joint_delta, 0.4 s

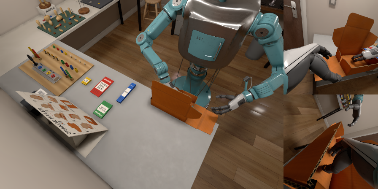R joints 56 30 -65 98 57 -48 -42, 528 -35 19, 42 4 -91, 0 100 4, 45, tips 15 17 124, 21 77 125, 4 77 125. L joints 2 47 -1 122 72 -46 37, 454 209 106, 4 -79 -61, -100 -4 -1, 74, tips 15 -2 124, 21 -91 125, 4 -91 125. Torso joints 239. Base. Camera 1017 117 853, -44 -33 -83, -54 84 -5

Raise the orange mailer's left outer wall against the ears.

R493500498488510512489499t508501501i500500500m500499500 L343430609382742564202501t500500500i500500500m500500500 B500500500
